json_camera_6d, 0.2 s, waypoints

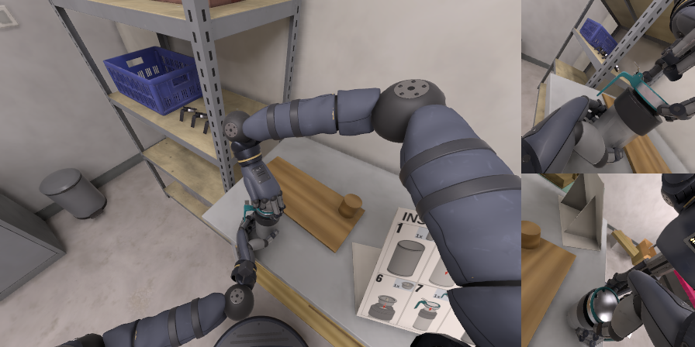R 19 84 541, 0 67 74, 55 62 -56, 60, tips 14 7 125, 24 83 125, 5 82 125, -10 41 56, -22 42 51. L 16 159 619, 71 -37 60, 69 54 -48, 63, tips 15 -9 124, 21 -87 125, 4 -87 125, -12 -86 121, -27 -82 109. Camera 616, 0 -67 -74
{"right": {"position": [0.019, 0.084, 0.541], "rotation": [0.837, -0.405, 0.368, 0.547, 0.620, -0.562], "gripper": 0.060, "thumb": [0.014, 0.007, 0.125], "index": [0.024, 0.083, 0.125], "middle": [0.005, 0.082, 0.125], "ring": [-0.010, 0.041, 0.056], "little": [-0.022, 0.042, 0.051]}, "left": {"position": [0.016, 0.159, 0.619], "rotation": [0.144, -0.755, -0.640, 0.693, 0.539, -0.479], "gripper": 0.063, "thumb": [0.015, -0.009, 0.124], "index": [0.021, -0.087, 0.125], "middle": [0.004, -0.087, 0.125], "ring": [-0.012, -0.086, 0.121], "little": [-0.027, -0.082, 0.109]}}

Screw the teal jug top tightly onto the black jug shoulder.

{"right": {"position": [0.019, 0.084, 0.542], "rotation": [0.955, -0.220, 0.200, 0.298, 0.707, -0.642], "gripper": 0.045, "thumb": [0.019, 0.054, 0.112], "index": [0.022, 0.058, 0.121], "middle": [0.005, 0.057, 0.118], "ring": [-0.010, 0.043, 0.056], "little": [-0.022, 0.042, 0.051]}, "left": {"position": [0.016, 0.159, 0.619], "rotation": [0.122, -0.765, -0.632, 0.761, 0.481, -0.435], "gripper": 0.048, "thumb": [0.019, -0.056, 0.110], "index": [0.020, -0.060, 0.121], "middle": [0.005, -0.072, 0.122], "ring": [-0.012, -0.079, 0.121], "little": [-0.027, -0.082, 0.109]}}
